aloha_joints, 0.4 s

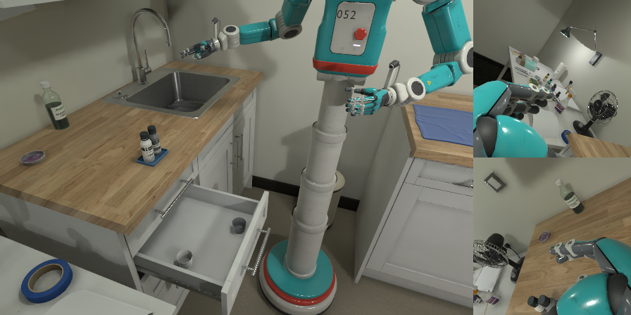R joints -51 9 65 102 118 -22 30, 89 -468 1205, 100 -3 -6, -4 -95 -32, 63, tips 10 -8 81, 16 69 82, 4 70 83, -7 27 44, -14 25 42. L joints -14 39 -31 116 -18 10 132, 250 26 1192, 10 -99 0, -99 -10 1, 63, tips 10 8 81, 14 -69 82, 3 -70 83, -8 -70 80, -19 -69 68. Torso joints 655. Camera 924 -5 1451, -77 -28 -58, -35 94 0
[-0.239, 0.684, -0.545, 2.032, -0.312, 0.176, 2.296, 1.00, 0.010, 0.008, 0.081, 0.014, -0.069, 0.082, 0.003, -0.070, 0.083, -0.008, -0.070, 0.080, -0.019, -0.069, 0.068, -0.890, 0.154, 1.129, 1.772, 2.067, -0.378, 0.518, 1.00, 0.010, -0.008, 0.081, 0.016, 0.069, 0.082, 0.004, 0.070, 0.083, -0.007, 0.027, 0.044, -0.014, 0.025, 0.042, 0.655]

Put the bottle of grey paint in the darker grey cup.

[-0.238, 0.684, -0.545, 2.031, -0.312, 0.176, 2.296, 1.00, 0.010, 0.008, 0.081, 0.014, -0.069, 0.082, 0.003, -0.070, 0.083, -0.008, -0.070, 0.080, -0.019, -0.069, 0.068, -0.888, 0.178, 1.113, 1.776, 2.028, -0.388, 0.544, 1.00, 0.010, -0.008, 0.081, 0.015, 0.069, 0.082, 0.004, 0.070, 0.083, -0.007, 0.027, 0.044, -0.014, 0.025, 0.040, 0.655]
